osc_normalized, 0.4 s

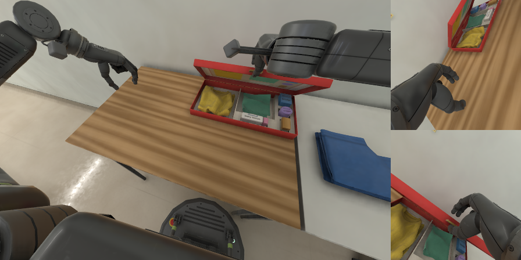R 574 -65 220, 44 0 -90, 90 0 44, 28, tips 15 26 125, 23 68 126, 6 68 126, -10 40 66, -21 39 60. L 484 384 164, 0 0 -100, -71 71 0, 52, tips 15 -13 124, 23 -81 126, 6 -80 125, -10 -40 66, -21 -39 60. Base. Camera 145 21 458, 54 16 -83, 24 -97 -4

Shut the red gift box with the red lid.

[-0.133, 0.022, -0.149, 0.001, -0.063, 0.109, 0.38, 0.000, -0.006, 0.000, 0.000, 0.007, 0.000, 0.000, 0.007, 0.000, 0.000, 0.000, 0.000, 0.000, 0.000, 0.000, 0.000, 0.000, 0.000, 0.000, 0.000, 0.000, -0.09, 0.000, 0.000, 0.000, 0.000, 0.000, 0.000, 0.000, 0.000, 0.000, 0.000, 0.000, 0.000, 0.000, 0.000, 0.000, 0.000, 0.000, 0.000]
